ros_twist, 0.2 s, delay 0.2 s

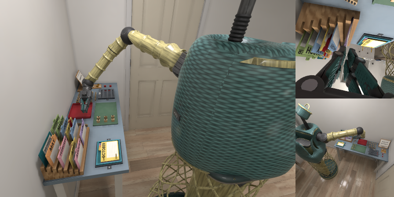R 637 -528 960, 6 88 -48, -99 11 8, 8. Base. Camera 441 429 1596, -23 -84 -50, -97 21 8

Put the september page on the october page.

twist: {linear: {x: 0.164, y: 0.027, z: -0.003}, angular: {x: 0.10, y: 0.00, z: -0.17}}
gripper: {position: 0.009}
cmd_vel: {linear: {x: 0.000, y: 0.000}, angular: {z: 0.00}}
